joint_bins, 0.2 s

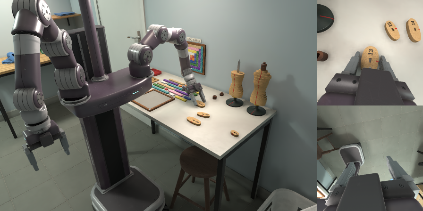R joints 41 16 13 119 0 32 -41, 306 -400 1006, 0 0 -100, 0 -100 0, 94. L joints 95 61 32 73 -121 -48 18, 170 549 780, 65 -15 -74, -23 -97 0, 59. Torso joints 744. Base. Camera 1003 -499 1514, -67 56 -49, 67 74 -6

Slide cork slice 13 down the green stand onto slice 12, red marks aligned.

128 128 128 128 128 128 128 255 128 127 129 129 130 129 125 108 128 128 128 128
